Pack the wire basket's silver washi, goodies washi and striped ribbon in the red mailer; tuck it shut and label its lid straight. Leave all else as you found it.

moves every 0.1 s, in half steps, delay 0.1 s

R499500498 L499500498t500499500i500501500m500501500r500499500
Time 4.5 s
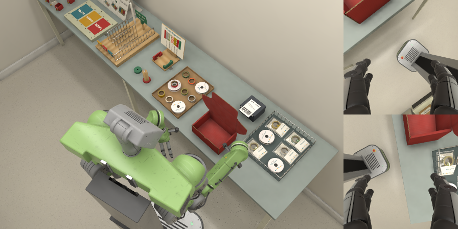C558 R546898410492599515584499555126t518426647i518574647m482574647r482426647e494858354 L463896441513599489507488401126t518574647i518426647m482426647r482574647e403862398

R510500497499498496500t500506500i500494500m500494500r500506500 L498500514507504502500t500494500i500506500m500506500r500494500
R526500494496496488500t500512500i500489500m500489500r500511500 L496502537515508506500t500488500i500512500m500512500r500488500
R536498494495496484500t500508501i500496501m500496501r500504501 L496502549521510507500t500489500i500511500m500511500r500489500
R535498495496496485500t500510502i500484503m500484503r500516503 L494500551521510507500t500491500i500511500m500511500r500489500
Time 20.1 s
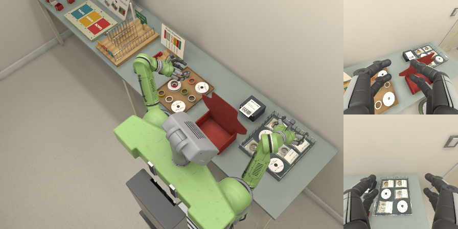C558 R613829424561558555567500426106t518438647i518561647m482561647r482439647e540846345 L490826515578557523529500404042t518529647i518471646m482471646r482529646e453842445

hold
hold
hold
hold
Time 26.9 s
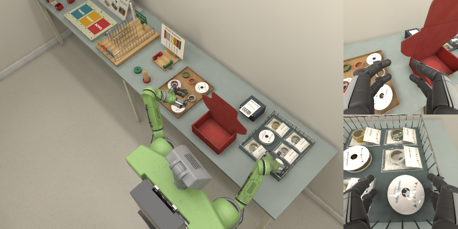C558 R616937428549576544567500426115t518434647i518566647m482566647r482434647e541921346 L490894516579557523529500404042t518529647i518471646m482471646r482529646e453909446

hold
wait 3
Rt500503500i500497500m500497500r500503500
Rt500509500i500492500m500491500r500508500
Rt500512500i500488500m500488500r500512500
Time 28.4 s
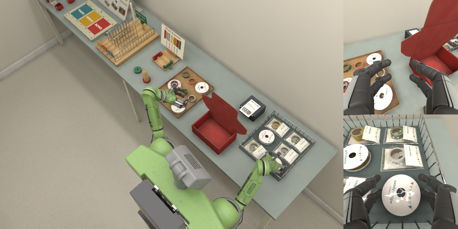C558 R616938428549575544567500426077t518449648i518542647m482550646r482451647e541921345 L490894516579557523529500404042t518529647i518471646m482471646r482529646e453909446

Rt500505500
hold
Ri500498500
Rt500501499i500512501m500496500r500503500
R501494498r500504500
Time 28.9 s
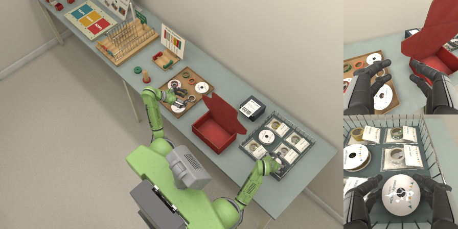C558 R616938428549575544567500426064t518453647i518534646m482549646r482451647e541921345 L490894516579557523529500404042t518529647i518471646m482471646r482529646e453909446

R501482498m500495500r500505500
R500466497m500494500r500506500
R498454496m500493500r500507500
R496442495r500508500
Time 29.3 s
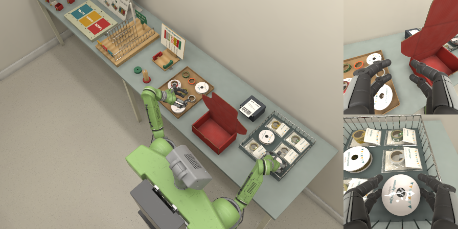C558 R616933428549576544567500426075t518454646i518545647m482550646r482450647e542919347 L490894516579557523529500404042t518529647i518471646m482471646r482529646e453909446

R493432493m500492500
R491432489m500491500r500509500
R489440488
R492452490m500490500r500510500e506484509
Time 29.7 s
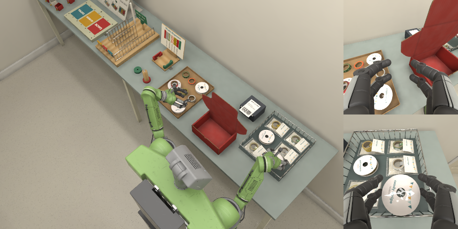C558 R615919426549575544567500426075t518454646i518546647m482549646r482451646e543913348 L490894516579557523529500404042t518529647i518471646m482471646r482529646e453909446

R495466494m500489500r500511500e508492510
R496482495
Rm500488500r500512500
hold
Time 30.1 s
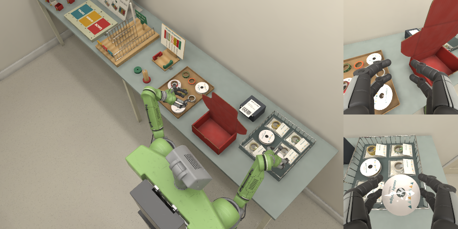C558 R613913425549575544567500426075t518454646i518546647m482549646r482451646e544912350 L490894516579557523529500404042t518529647i518471646m482471646r482529646e453909446

Rm500487500r500513499
Rm500486500r500514499
hold
R501498498m500485500r500514499
Rr500515500
R502500497m500484500
Rm500483499r500516499
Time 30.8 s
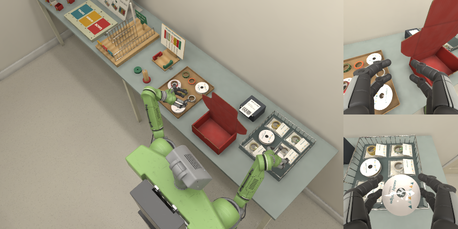C558 R614913426549576544567500426075t518454646i518546647m482549646r482451646e544912350 L490894516579557523529500404042t518529647i518471646m482471646r482529646e453909446

R500498497m500483499
Rm500482499r500517499
R490498500501500498500
R474500506502498497500m500481499r500518499
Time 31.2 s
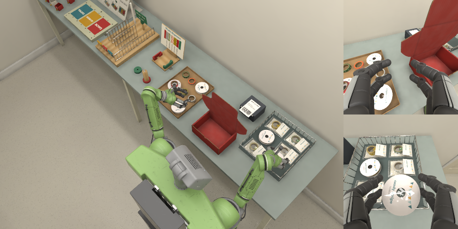C558 R613913426549575544567500426075t518454646i518546647m482549646r482451646e544912350 L490894516579557523529500404042t518529647i518471646m482471646r482529646e453909446

R452500513503498495500
R430500520506496495500m500480499r500519499
R416500527507496493500
R406500530508496491500m500479499r500520499
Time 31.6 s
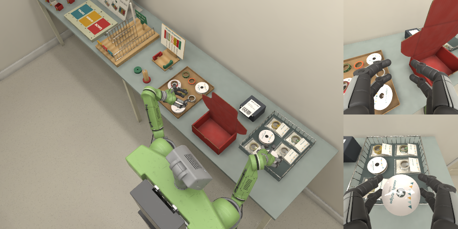C558 R604913429550573547568500427075t518454646i518546647m482549647r482451646e539914347 L490894516579557523529500404042t518529647i518471646m482471646r482529646e453909446

R402500532508494491500m500479498
R406500534507494493500m500478498r500521499
R408498538506494495500r500522499
R409498544504494498500m500478498
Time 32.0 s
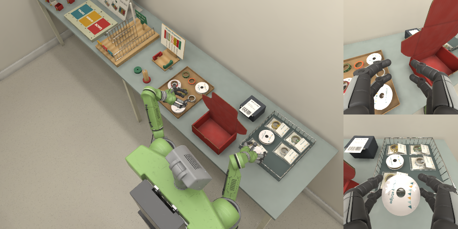C558 R580913438554565553571499430075t518454646i518546647m482549646r482451646e531918344 L490894516579557523529500404042t518529647i518471646m482471646r482529646e453909446

R411498550499494502500m500477498r500523499
R413494554495494504500
R418492558493494507500m500476498r500524498
R424490564490494510500
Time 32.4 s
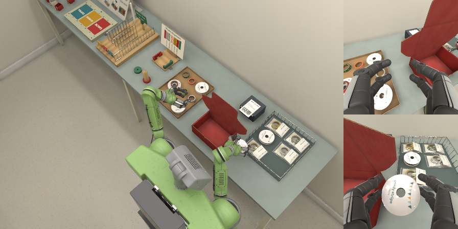C558 R561913450551567554574499432075t518454646i518546647m482549646r482451647e528913354 L490894516579557523529500404042t518529647i518471646m482471646r482529646e453909446

R428490569488494514500m500475498r500525498e483460583
R430488573484494516500
R435488576483494517500m500475497r500526498
R436490577483494517500m500474497
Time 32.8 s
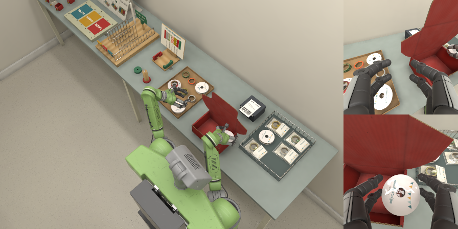C558 R545911466542577548576499435075t518454646i518546647m482548646r482451647e524902373 L490894516578557523529500404042t518529647i518471646m482471646r482529646e453909446

R443504568484494516500r500527497
R455530554488494514500m500473497
R473556535493496510500
R491572516r500528497
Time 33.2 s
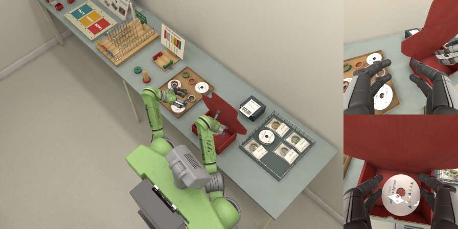C558 R533915480532586539578499438075t518454646i518546647m482548646r482451647e522894385 L489894517579557523529500404042t518529647i518471646m482471646r482529646e453909446

R502576504m500472497
R503572500r500529497
R501560498m500471496r500529496
R501550498r500530496
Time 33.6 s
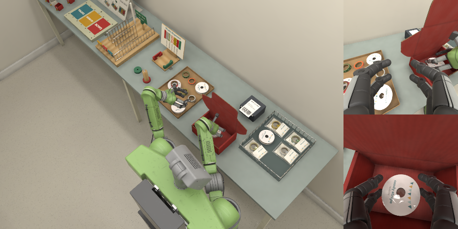C558 R533931481531587539578500438075t518454646i518546647m482548646r482451647e522901383 L490894516579557523529500404042t518529647i518471646m482471646r482529646e453909446

R502536497
R502522497m500470496
R500512497r500531496
Rm500469496
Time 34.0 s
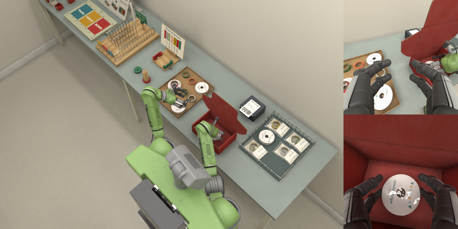C558 R533938481531586539579500438075t518454646i518546647m482548646r482452647e522904382 L490894516579557523529500404042t518529647i518471646m482471646r482529646e453909446

hold
Rr500532495
Rm500468495
Rt500493500i500507500m500474498r500526497
Rt500488500i500512500m500480500r500520500
Rm500482500r500519500
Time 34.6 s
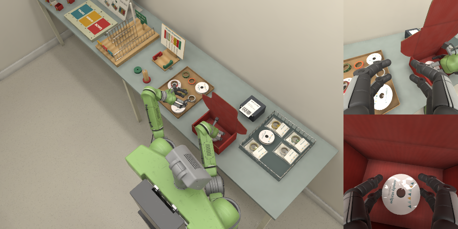C558 R533939481531586540579500438083t518450647i518549647m482549646r482452646e522904382 L490894516579557523529500404042t518529647i518471646m482471646r482529646e453909446

Rm500483501r500517501
Rm500484501r500515501
Rm500486501r500513501
Rm500488501r500512501
Rm500490501r500511501
